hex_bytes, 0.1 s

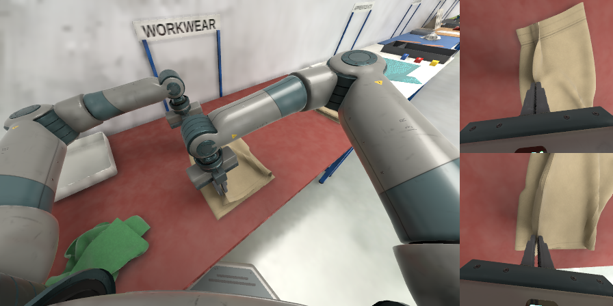R -26 463 260, 13 99 8, 84 -15 53, 7. L -148 462 501, 14 99 6, 90 -15 40, 3. Base. Head 5 47. Camera 521, 0 73 68, 100 0 0

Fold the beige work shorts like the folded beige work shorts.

7F47B97EA78C7FD7FFEFB7F27B27E57797F87FEFCB800800800800800
